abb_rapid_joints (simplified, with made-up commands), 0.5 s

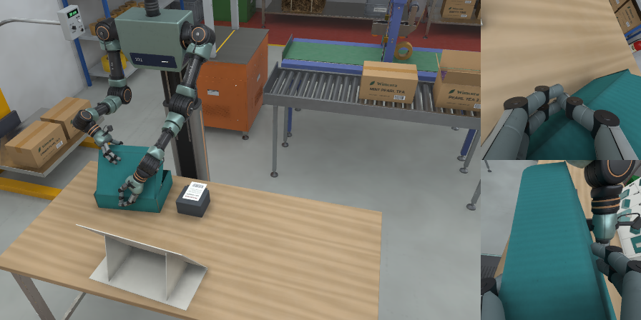R joints 4 -1 99 48 -91 -4, 466 -53 205, 13 76 -64, 96 6 26, 70, tips 0 -39 143, 12 45 146, -12 52 145. L joints 31 -10 40 31 -51 58, 622 2 71, 33 -56 -76, -42 -81 41, 0, tips 0 3 144, 12 -5 147, -12 -5 147. Torso joints 881. Base. Camera 1692 905 1297, -75 -24 -62, -28 96 -4
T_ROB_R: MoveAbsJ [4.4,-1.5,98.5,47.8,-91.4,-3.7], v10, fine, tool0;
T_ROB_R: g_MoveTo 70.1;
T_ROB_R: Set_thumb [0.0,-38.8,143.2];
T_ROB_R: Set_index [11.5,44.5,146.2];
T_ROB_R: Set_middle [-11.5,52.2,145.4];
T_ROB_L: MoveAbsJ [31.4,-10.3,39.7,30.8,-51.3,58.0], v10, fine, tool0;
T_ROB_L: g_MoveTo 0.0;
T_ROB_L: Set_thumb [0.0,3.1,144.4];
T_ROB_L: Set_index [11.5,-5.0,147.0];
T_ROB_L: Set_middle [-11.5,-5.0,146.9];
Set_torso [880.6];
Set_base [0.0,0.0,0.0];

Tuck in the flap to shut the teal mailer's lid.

T_ROB_R: MoveAbsJ [1.1,-1.7,101.6,48.2,-87.2,-9.0], v30, fine, tool0;
T_ROB_R: g_MoveTo 62.7;
T_ROB_R: Set_thumb [0.0,-38.3,143.3];
T_ROB_R: Set_index [11.5,43.0,146.3];
T_ROB_R: Set_middle [-11.5,49.9,146.0];
T_ROB_L: MoveAbsJ [30.2,-10.5,40.6,30.4,-51.8,57.9], v20, fine, tool0;
T_ROB_L: Set_thumb [0.0,4.4,144.7];
T_ROB_L: Set_index [11.5,-2.4,145.7];
T_ROB_L: Set_middle [-11.5,-2.4,145.6];
Set_torso [879.7];
Set_base [0.1,0.0,0.0];
